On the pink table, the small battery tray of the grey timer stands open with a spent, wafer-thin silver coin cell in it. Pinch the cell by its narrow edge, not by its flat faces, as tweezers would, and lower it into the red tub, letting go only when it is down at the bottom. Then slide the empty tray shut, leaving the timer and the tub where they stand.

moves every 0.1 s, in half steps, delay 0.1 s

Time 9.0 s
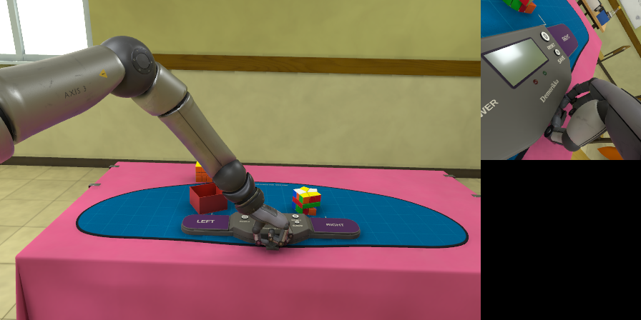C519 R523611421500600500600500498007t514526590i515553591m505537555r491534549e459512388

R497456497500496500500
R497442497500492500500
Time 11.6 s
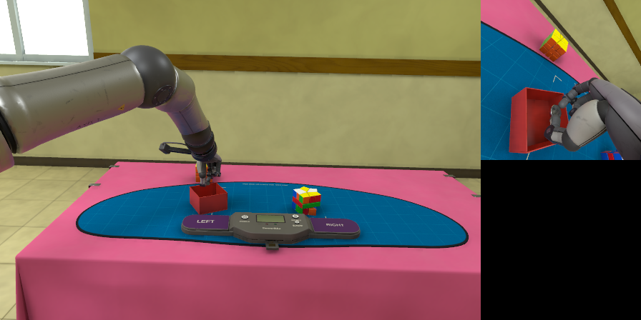C519 R483596471500600501529499596007t515526590i515553591m505537554r491535548e467516383

hold
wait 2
R496498498
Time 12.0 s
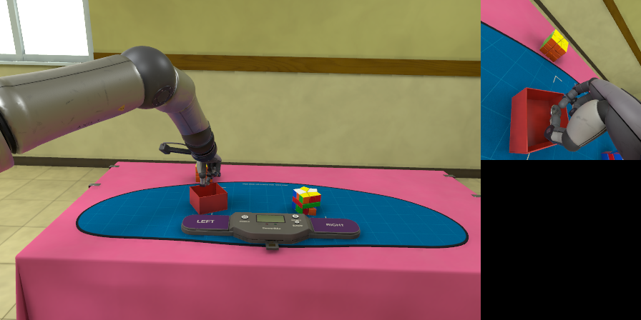C519 R483596471500600501529499596007t515526590i515553591m505537554r491535548e467516383

hold
hold
hold
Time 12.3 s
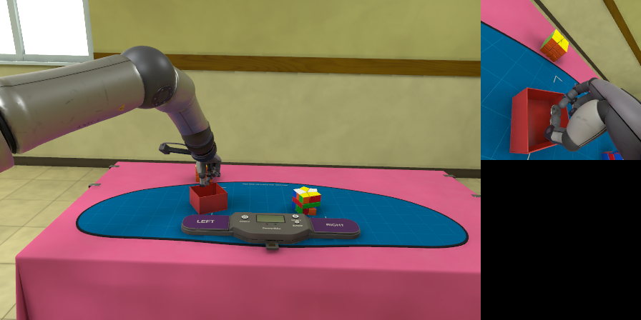C519 R483596471500600501529499596007t515526590i515553591m505537554r491535548e467516383

hold
R499510499499502499500
R500524500497504500500
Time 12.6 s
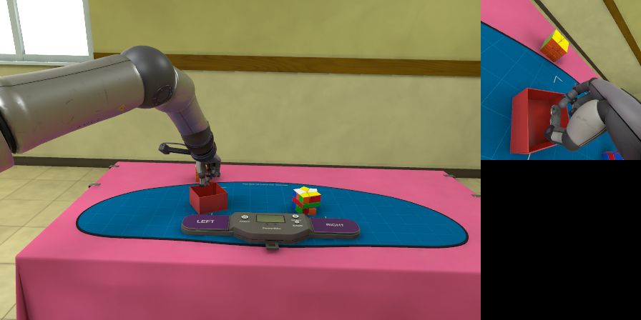C519 R482596471500600501529499596007t515526590i515553591m505537554r491535548e467516383

R499540501
R499548501
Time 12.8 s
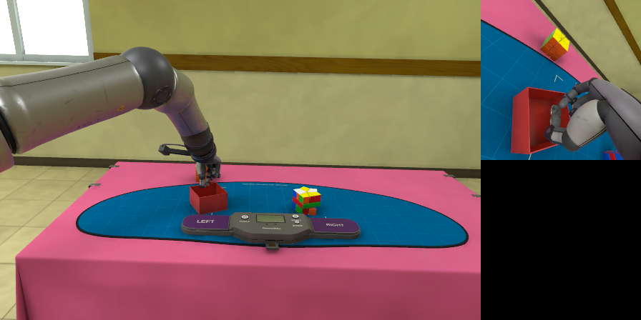C519 R483598471500600500530500595007t515526590i515553591m505537554r491535548e466517384

R499552499
R499552499
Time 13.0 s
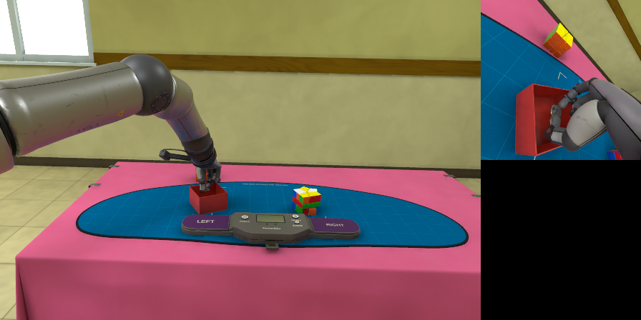C519 R483600471500600499530501595007t515526590i515553591m505537554r491535548e466520385

R497544497
R499532499
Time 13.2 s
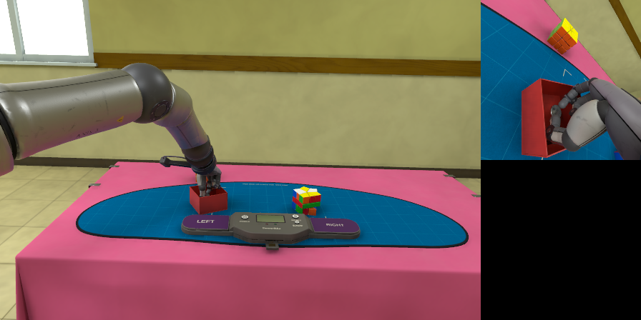C519 R483606471500600499531501595007t515526590i515553591m505537554r491535548e465523386

R499524499
R499518499
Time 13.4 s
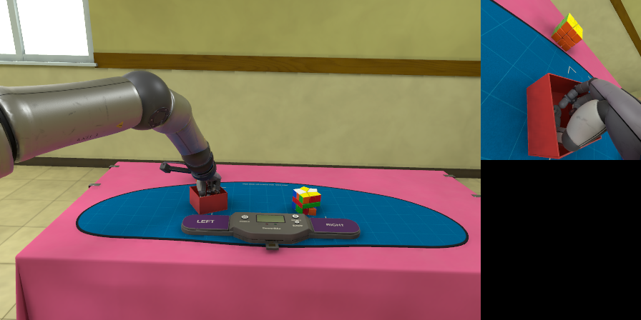C519 R482609471500600499531501595007t515526590i515553591m505537554r491535548e464526387

hold
hold
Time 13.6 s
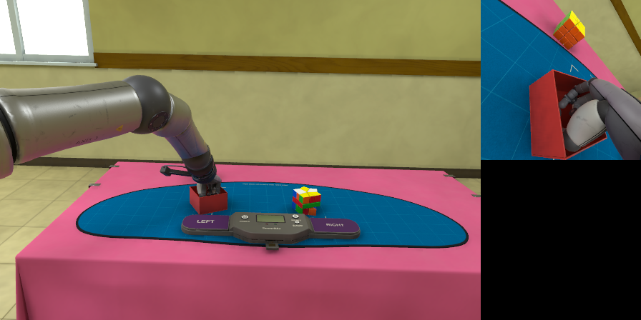C519 R483611471500600499530501595007t515526590i515553591m505537554r491535548e464527387

hold
hold
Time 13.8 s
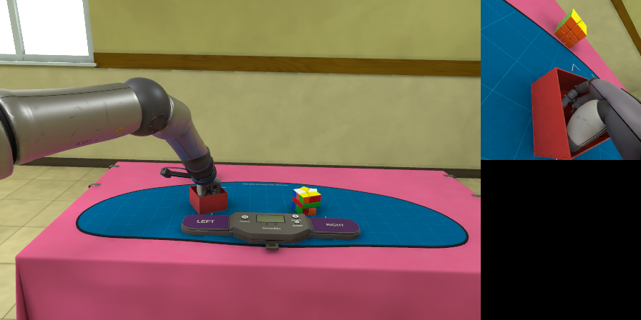C519 R483612471500600499531501595007t515526590i515553591m505537554r491535548e464528387

R499498499t500502499i500498499
Rt500501500i500499500
Rt500498500i500502500
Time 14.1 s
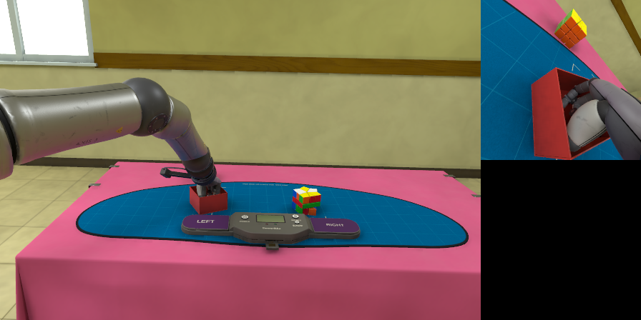C519 R483612471500600499531501595007t514526590i515553591m505537554r491535548e464528387

hold
Rm500500501r500500501
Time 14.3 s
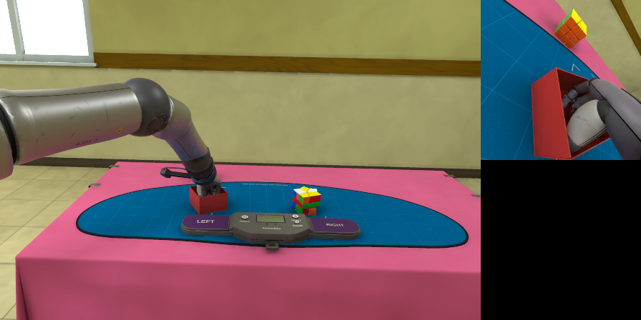C519 R483612471500600499531501595007t514525590i515553591m505537554r491535548e464528387

Rm500499504r500499503
hold
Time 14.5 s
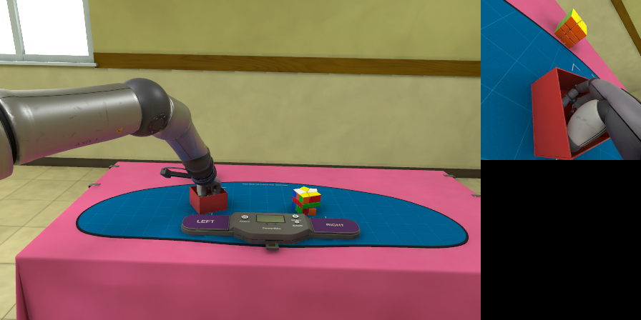C519 R483612471500600499531501595009t514524590i515555591m505537555r491535549e464528387

Rm500500502
R499496499
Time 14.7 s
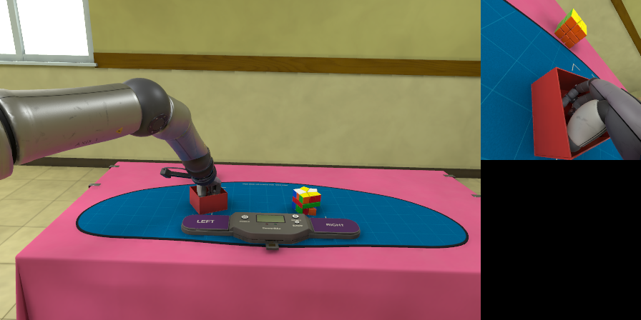C519 R483612471500600499531501595009t514524590i515555591m505536558r491534551e464528387

R499488499
R497476497
R497458497
